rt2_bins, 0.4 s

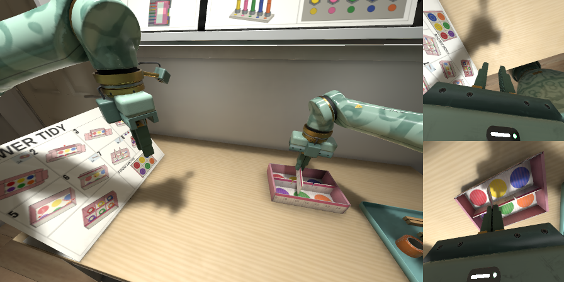R 637 -207 895, 1 -1 -100, -21 -98 0, 1. L 440 214 1056, 1 -1 -100, -56 -83 0, 24. Base. Camera 225 19 1238, 82 17 -55, 21 -98 0

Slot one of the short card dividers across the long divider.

0 130 133 128 128 128 128 255 128 128 128 128 128 128 199 128 128 128
